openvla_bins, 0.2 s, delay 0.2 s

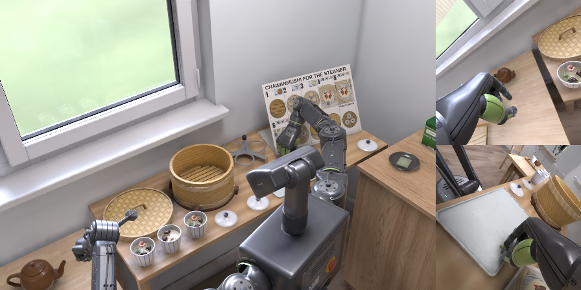R 296 55 1977, 5 80 59, -64 48 -60, 1, tips 15 35 124, 16 59 126, 6 44 73, -10 40 65, -21 39 58. L -341 332 1375, 5 80 60, 76 36 -55, 7, tips 15 -31 124, 15 -62 126, 7 -44 74, -10 -40 66, -21 -39 59. Base. Camera 1263, -5 -80 -60

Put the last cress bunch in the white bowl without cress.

128 127 127 128 128 128 0 128 128 128 128 128 128 128 128 128 128 128 128 128 128 128 128 128 128 128 128 128 19 128 128 128 128 128 128 128 128 128 128 128 128 128 128 128 128 128 128
